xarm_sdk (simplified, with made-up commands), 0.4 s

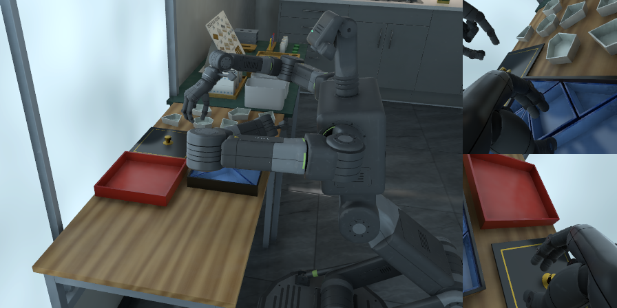R 552 -223 138, 2 3 -100, 70 71 4, 31, tips 15 24 125, 24 70 125, 6 70 125, -10 41 66, -21 39 60. L 377 -123 58, 17 -13 -98, -69 69 -22, 33, tips 15 -21 124, 24 -69 125, 6 -69 125, -10 -41 61, -22 -40 55. Base. Camera 146 1173 797, 17 -86 -49, -98 -21 2
right.set_servo_cartesian([551.9, -223.5, 137.7, 177.9, -0.3, 135.3])
right.set_gripper_position(278)
right.move_thumb(14.6, 23.6, 124.7)
right.move_index(24.0, 70.0, 125.2)
right.move_middle(6.4, 70.0, 125.4)
right.move_ring(-9.8, 40.7, 66.4)
right.move_little(-21.5, 38.9, 59.9)
left.set_servo_cartesian([376.8, -122.7, 57.7, -167.4, 1.6, -134.6])
left.set_gripper_position(291)
left.move_thumb(14.7, -21.1, 124.3)
left.move_index(23.8, -69.1, 125.4)
left.move_middle(5.9, -68.8, 125.4)
left.move_ring(-9.7, -41.1, 61.4)
left.move_little(-21.7, -39.9, 55.2)
base.move(0.0, 0.0, 0.0)

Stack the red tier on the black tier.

right.set_servo_cartesian([602.5, -138.7, 103.0, 176.2, 0.0, 161.9])
right.set_gripper_position(276)
right.move_thumb(14.8, 23.5, 124.7)
right.move_index(24.0, 70.0, 125.9)
right.move_middle(6.4, 69.4, 125.3)
right.move_ring(-9.9, 40.8, 66.4)
right.move_little(-21.7, 38.9, 59.5)
left.set_servo_cartesian([422.3, -75.2, 83.8, -169.1, 1.7, -142.5])
left.set_gripper_position(272)
left.move_thumb(14.7, -24.2, 124.2)
left.move_index(23.6, -69.9, 125.5)
left.move_middle(5.9, -69.5, 125.4)
left.move_ring(-9.7, -41.3, 64.1)
left.move_little(-21.8, -39.6, 58.0)
